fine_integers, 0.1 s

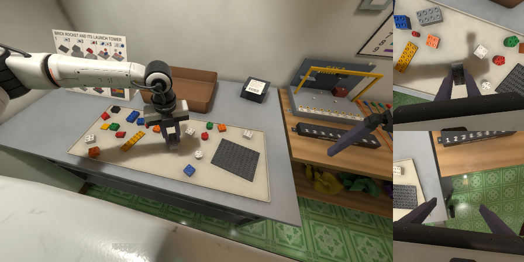R 400 -359 168, 0 0 -100, -29 -96 0, 128. L 418 184 56, 0 0 -100, 46 -89 0, 30. Base. Head 14 52. Camera 143 19 496, 60 15 -78, 25 -97 0
39971,-35872,16763,31024,-4680,13,12800,41839,18354,5582,-30522,-7357,71,3047,0,0,0,2505,9001

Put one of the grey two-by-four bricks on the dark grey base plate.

39995,-35898,16735,31034,-4680,7,12800,42646,12781,5982,-29545,-10638,74,0,1,-2,-1,2501,9002
